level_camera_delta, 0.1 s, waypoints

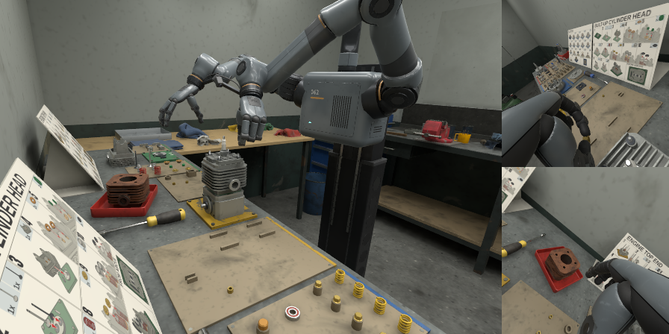R -237 147 990, 2 100 1, -83 2 -56, 96, tips 17 -21 118, 30 113 120, 6 114 121, -19 114 117. L -17 164 721, -16 99 -5, -29 1 96, 0, tips 17 -34 107, 25 -55 109, 6 -44 68, -13 -42 60. Base. Camera 379, 1 29 96, 100 -4 0

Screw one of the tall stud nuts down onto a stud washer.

R499501500500500500500t500500500i500500500m500500500r500500500 L500500430481542481500t501496498i500504498m500500499r500500500 B500500499
